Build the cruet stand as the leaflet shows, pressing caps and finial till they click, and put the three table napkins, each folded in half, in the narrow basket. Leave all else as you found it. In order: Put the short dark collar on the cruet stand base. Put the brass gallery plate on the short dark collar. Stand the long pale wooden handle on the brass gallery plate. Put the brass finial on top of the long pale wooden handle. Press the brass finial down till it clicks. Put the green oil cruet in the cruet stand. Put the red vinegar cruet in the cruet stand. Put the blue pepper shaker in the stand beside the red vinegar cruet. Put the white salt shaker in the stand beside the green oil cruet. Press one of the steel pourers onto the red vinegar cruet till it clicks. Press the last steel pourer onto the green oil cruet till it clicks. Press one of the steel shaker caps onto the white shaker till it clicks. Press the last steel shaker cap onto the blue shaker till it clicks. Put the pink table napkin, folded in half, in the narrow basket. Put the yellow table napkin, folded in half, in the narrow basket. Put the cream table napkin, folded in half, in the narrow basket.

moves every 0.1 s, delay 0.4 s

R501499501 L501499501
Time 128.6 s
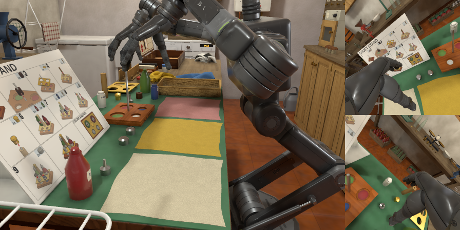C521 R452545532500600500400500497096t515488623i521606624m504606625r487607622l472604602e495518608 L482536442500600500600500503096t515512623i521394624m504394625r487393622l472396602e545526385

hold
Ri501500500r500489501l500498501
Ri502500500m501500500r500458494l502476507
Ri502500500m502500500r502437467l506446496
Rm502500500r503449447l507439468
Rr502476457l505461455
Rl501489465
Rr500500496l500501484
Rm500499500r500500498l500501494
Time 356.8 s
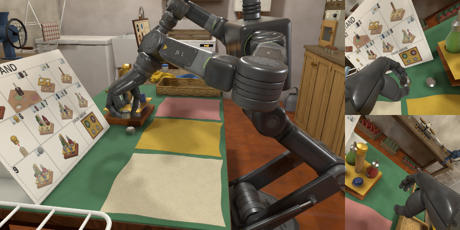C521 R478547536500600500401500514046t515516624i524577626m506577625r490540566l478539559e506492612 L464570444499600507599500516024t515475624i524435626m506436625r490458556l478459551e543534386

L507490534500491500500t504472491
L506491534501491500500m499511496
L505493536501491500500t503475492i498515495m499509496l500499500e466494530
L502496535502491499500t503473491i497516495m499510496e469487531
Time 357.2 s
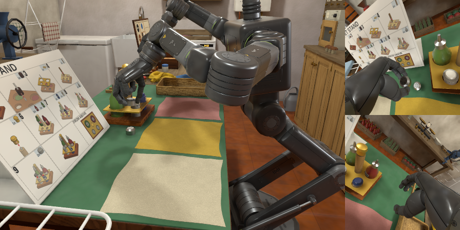C521 R478547536500600500401500514046t515516624i524577626m506577625r490540566l478539559e506492612 L466565459498600508596500529024t515474624i524435626m506436625r490457556l478459551e530533392

L499500535502492499500t504472490i497517494e473482529
L497504530502494499500e480482524
L497507523501496500500e486486519
L497508514501498500500e492492512
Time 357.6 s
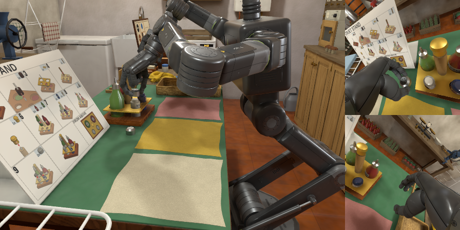C521 R478547536500600500401500514046t515516624i524577626m506577625r490540566l478539559e506492612 L468562474496600509591500542023t515474624i524435626m506437625r490457556l478458551e515531404

L498508507e496496507
L499504502
hold
hold
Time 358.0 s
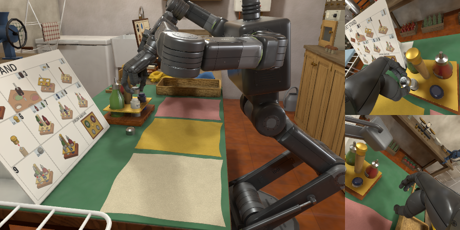C521 R478547536500600500401500514046t515516624i524577626m506577625r490540566l478539559e506492612 L466565485496599511587498550023t516474624i524435626m506437625r490457556l478458551e506524415

hold
L501500500
L501502500500500499500
L501503500500500498500t502472490
L501503500501500497500
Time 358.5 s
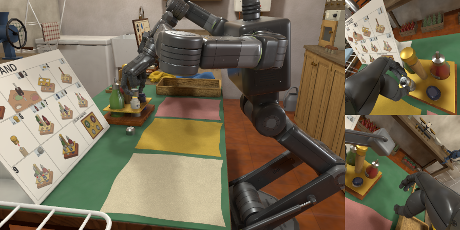C521 R478547536500600500401500514046t515516624i524577626m506577625r490540566l478539559e506492612 L466567486497599511587497550023t516474624i524435626m506437625r490457556l478458551e505523416

L501503500
L501502500
L501502500
L501502501
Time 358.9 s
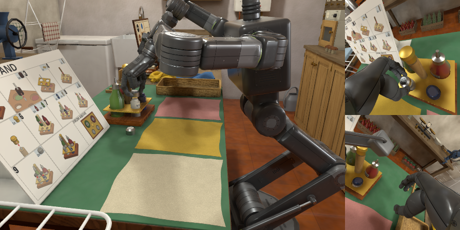C521 R478547536500600500401500514046t515516624i524577626m506577625r490540566l478539559e506492612 L466568486499599511587495550023t515474624i524435626m506437625r490457556l478458551e505524416

L501502501
L501502500
L501502500
L501502500
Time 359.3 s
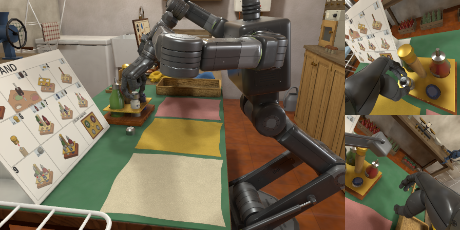C521 R478547536500600500401500514046t515516624i524577626m506577625r490540566l478539559e506492612 L466570486500599512587494550023t515474624i524435626m505437625r490457556l478458551e505525416

L501502500
L502503500
L501504500
L501498500
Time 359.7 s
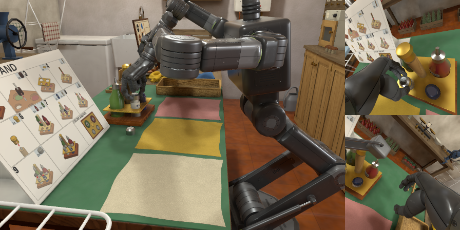C521 R478547536500600500401500514046t515516624i524577626m506577625r490540566l478539559e506492612 L466571486500599512587494550023t515474624i524435626m505437625r490457556l478458551e505525416

hold
hold
hold
hold
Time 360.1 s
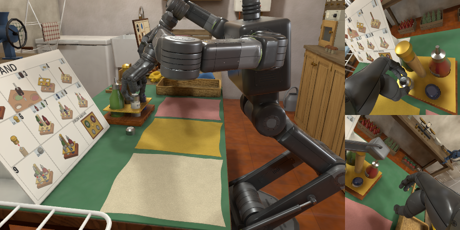C521 R478547536500600500401500514046t515516624i524577626m506577625r490540566l478539559e506492612 L466572486500599512587494550023t515474624i524435626m505437625r490457556l478458551e505526416

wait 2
L501501500
L501502500
L501502501
L501501501
L501502500
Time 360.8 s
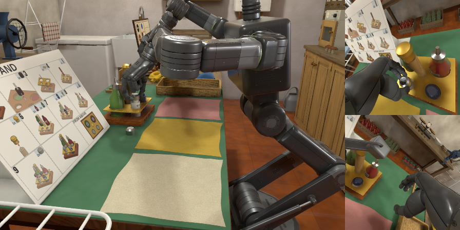C521 R478547536500600500401500514046t515516624i524577626m506577625r490540566l478539559e506492612 L466571486500599512587494550023t515474624i524435626m505437625r490457556l478458551e505526416

L501502500
L501502500
L502502500
L502503500
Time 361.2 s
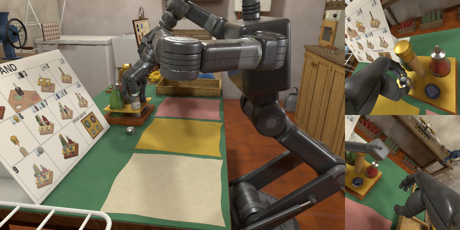C521 R478547536500600500401500514046t515516624i524577626m506577625r490540566l478539559e506492612 L466572486500599512587494550023t515474624i524435626m505437625r490457556l478458551e505526416

L501504501
L501505501
L502506501
L502507501t504473491i498517494m500509498
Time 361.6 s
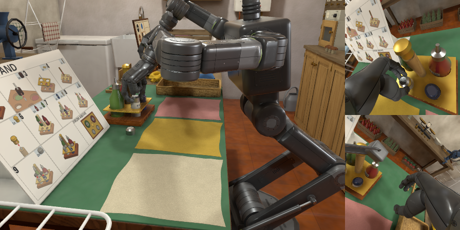C521 R478547536500600500401500514046t515516624i524577626m506577625r490540566l478539559e506492612 L466573486500599512587494550023t514474624i524435626m505437625r490457556l478458551e505527416

L502509501
L502510501
Lt503472490i497514495m500511496
L502510501
L502510501
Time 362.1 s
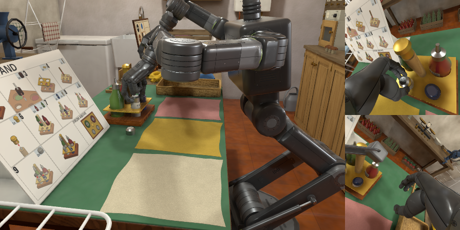C521 R478547536500600500401500514046t515516624i524577626m506577625r490540566l478539559e506492612 L466573486499599512587495550023t515474624i524436625m505437624r490457556l478458551e505527416

hold
hold
L503507501
L503504501
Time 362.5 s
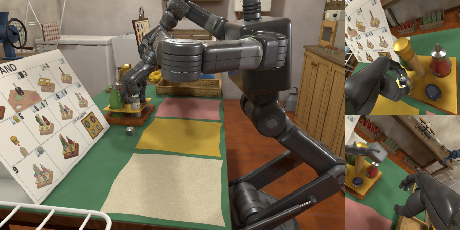C521 R478547536500600500401500514046t515516624i524577626m506577625r490540566l478539559e506492612 L466573486498599512587495550023t514475624i523437625m505438623r490457556l478458551e505527416

L502502501
L502500501
L502499501
L502498501
L502497501
L501496501
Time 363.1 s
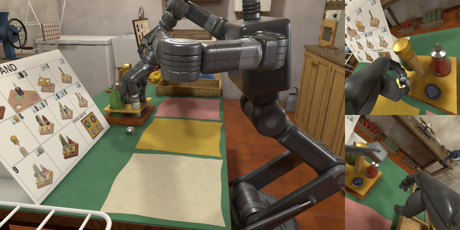C521 R478547536500600500401500514046t515516624i524577626m506577625r490540566l478539559e506492612 L466573486499599512587495550023t514474624i523436625m505437624r490457556l478458551e505527416

hold
hold
hold
hold
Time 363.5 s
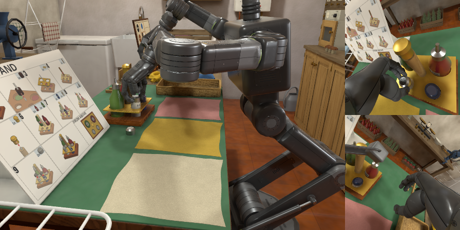C521 R478547536500600500401500514046t515516624i524577626m506577625r490540566l478539559e506492612 L466573486500599512587494550023t514474624i523436625m505437624r490457556l478458551e505527416

hold
L501500500
Lt503479494i499511497m500509497
L501500500t501493499i500504499m500503499
Lt500501500i500499500m500499500
Lt500501500i499499500
Lt500501500i499498500m500498500
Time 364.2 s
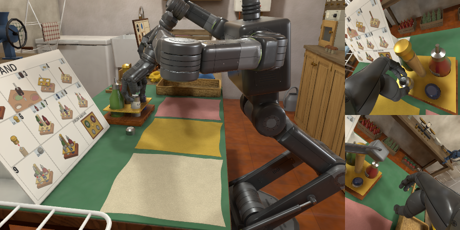C521 R478547536500600500401500514046t515516624i524577626m506577625r490540566l478539559e506492612 L466572486500599512587494550023t514474624i523436625m505437624r490457556l478458551e505527416

Lt500501500i500498500m500497500
Lt500504499i500494499m500494500r500501501l500501501
Lt501504500i500494500m500493501r500500503l501502504
Lt501502500i500496500m501495501r500502506l500501503
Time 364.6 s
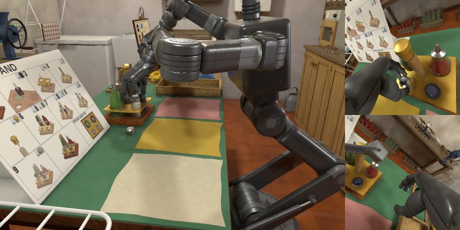C521 R478547536500600500401500514046t515516624i524577626m506577625r490540566l478539559e506492612 L466573486500599512587494550027t514477624i524434626m505436624r490457556l478458551e505527416

Lr500501503l501502505
Lt500499500r500503504l500500503
Lr500502504l500500503
Ll500500502
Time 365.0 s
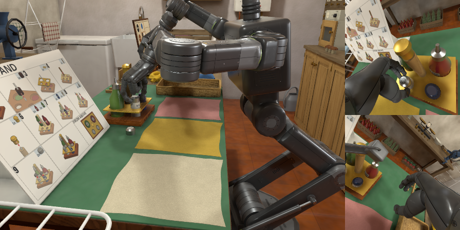C521 R478547536500600500401500514046t515516624i524577626m506577625r490540566l478539559e506492612 L466573486500599512587494550036t514480624i523429625m505430624r490458557l478459552e505527416

hold
Lr500499501l501500501
Lr500499501l501500501
Lr500499501
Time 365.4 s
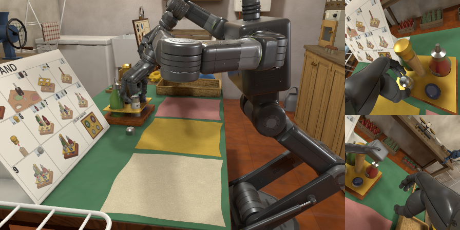C521 R478547536500600500401500514046t515516624i524577626m506577625r490540566l478539559e506492612 L466573486500599512587494550037t515480624i524428625m506428625r490460563l478460557e505527416

Ll500501501
L502494500
L502488499
L504481494499502500500
L507478488497505500500
L511480478495509501500e517487479
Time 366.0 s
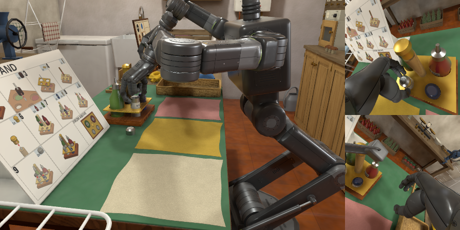C521 R478547536500600500401500514046t515516624i524577626m506577625r490540566l478539559e506492612 L466573486500599512587494550037t515480624i524428625m506428625r490460566l478461559e505527416

L513484470494513501500e526488470
L514487467494515500500e531494467
L514488467494515500500
L512490470496515501500
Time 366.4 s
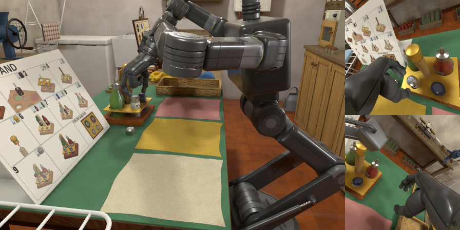C521 R478547536500600500401500514046t515516624i524577626m506577625r490540566l478539559e506492612 L468565482500600509589496545037t515480624i524428625m506428625r490460566l478461560e507524413

L509492473499516501500
L508493473500516500500
R501499500 L508493473500516499500
R502499497500499500500 L508493474500516500500
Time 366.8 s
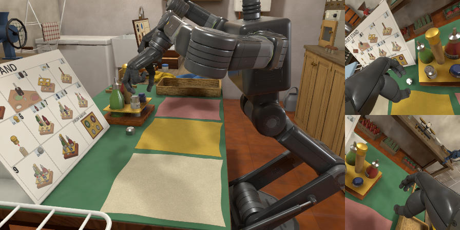C521 R478547536500600500401500514046t515516624i524577626m506577625r490540566l478539559e506492612 L474560468500600500597500525037t515480624i524428625m506428625r490460566l478461560e520521400

R503500492 L507492474500516500500
R504500484500497500500 L508492474500516500500
R505501477500496500500 L508493474500516500500
R506501472500495500500 L508493473500517500500
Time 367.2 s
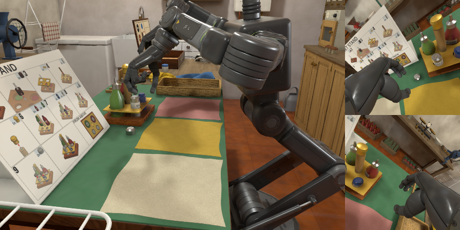C521 R478547536500600500401500514046t515516624i524577626m506577625r490540566l478539559e506492612 L477557456501600500600499501037t515480624i524428625m506428625r490460566l478461560e537523389

R507501469500495501500 L508493474500517500500
R508501468499494501500 L508493474500516500500
R508502468499494500500e493496471 L508493475500516500500
R507502469500494500500 L508492475500516500500
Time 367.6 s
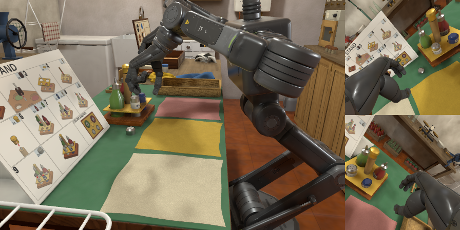C521 R479548529501600500401501510046t515516624i524577626m506577625r490540566l478539559e503491606 L480555446501600500598499480037t515480624i524428625m506428625r490460566l478461560e554525383

R507502469500495500500 L507493475499516500500
R505503469499495500500 L507494477499517501500
R501504470499494500500 L507495479500517500500
R498506470500494500500 L506496483500516500500
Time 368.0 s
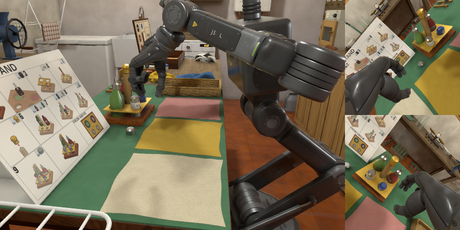C521 R483549513500600500400500501046t515516624i524577626m506577625r490540566l478539559e499490593 L484552432501600500589500453037t515480624i524428625m506428625r490460566l478461560e566527381

R496508470500494501500e496505472 L505498486500516500500
R493509471499494501500e497506473 L505499487500516500500
R492509471499495500500e497507475 L505499487500516500500
R492509471499494500500e495514475 L505499488499516500500
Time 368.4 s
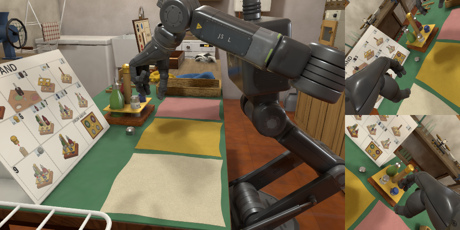C521 R484551499500600500400500492046t515516624i524577626m506577625r490540566l478539559e497491581 L487550422500600500574500433037t515480624i524428625m506428625r490460566l478461560e571527381

R492510471499494500500e492523477 L506499488499517500500
R491510471499494501500e492527476 L505499488500517499500
R491510471500495501500e494529476 L505499487500516499500e492499500
R491511473500495500500e497523476 L505499487500516500500
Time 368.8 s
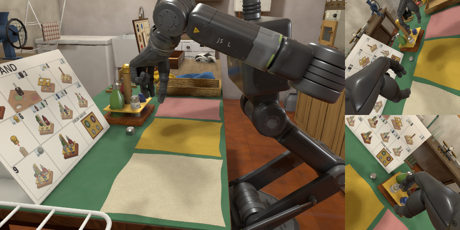C521 R481555486500600500401500484046t515516624i524577626m506577625r490540566l478539559e495493569 L489550416500600500556501417037t515480624i524428625m506428625r490460566l478461560e571527381

R491512476499495501500e500516479 L506498488500516500500
R489518480499495501500e499520482 L506499488499516500500
R487519483499495500500e498526485 L505498488499515500500
R486523486499496500500e498528488 L505499488500516500500
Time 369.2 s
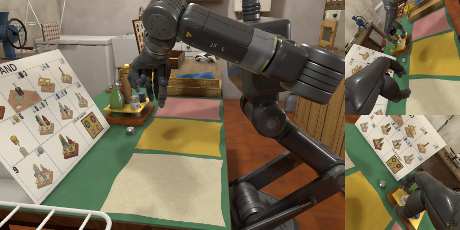C521 R477560472500600501403501476046t515516624i524577626m506577625r490540566l478539559e492505559 L491549410500600500534500406037t515480624i524428625m506428625r490460566l478461560e567528381

R486525489499497501500e499528488 L505499487500516500500
R486523491500497501500e499531491 L505498488499515500500
R488519492500497501500e501524492 L505498491499513500500
R492515494499497500500e501514493 L504499493500509499500
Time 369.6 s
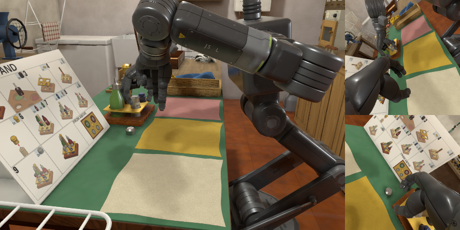C521 R471568463501600500405501468046t515516624i524577626m506577625r490540566l478539559e492514552 L493550404500600500510500401037t515480624i524428625m506428625r490460566l478461560e564527381

R495508497 L503498496500506499500
R498504499 L502499499
hold
hold
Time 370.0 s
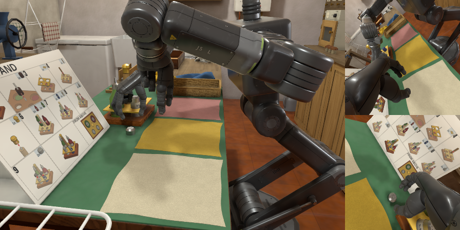C521 R465578459500600500407500464046t515516624i524577626m506577625r490540566l478539559e491525548 L495549399500600500489500401037t515480624i524428625m506428625r490460566l478461560e560527382

hold
R501499502
hold
L501499502
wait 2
